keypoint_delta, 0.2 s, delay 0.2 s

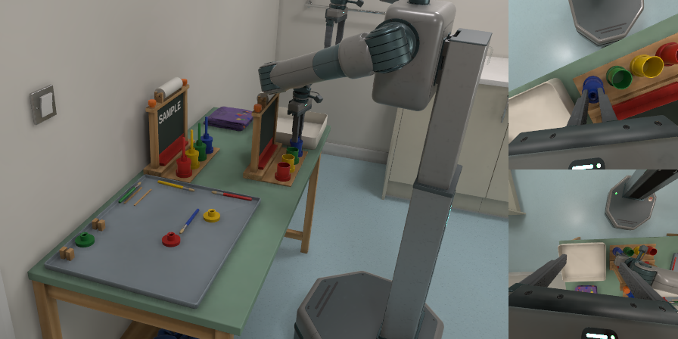R 351 482 2059, 0 100 0, -46 0 -89, 128. L 225 827 1923, 0 100 0, -53 0 -85, 23. Base. Camera 1671, 3 46 89, 100 -6 0

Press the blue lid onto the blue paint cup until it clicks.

R500500499501499501501499501 L500514499514501518490501480 B500500500
